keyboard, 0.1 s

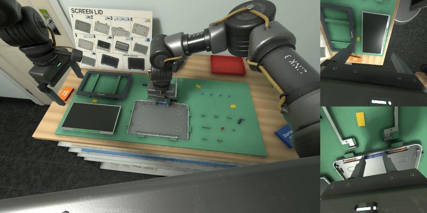R 6 589 391, 0 100 0, 99 0 -11, 49. L -301 393 323, 0 100 0, -22 0 -97, 110. Base. Head -7 58. Camera 627, 0 85 53, 100 0 0

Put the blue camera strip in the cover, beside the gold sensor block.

R> f1 x5
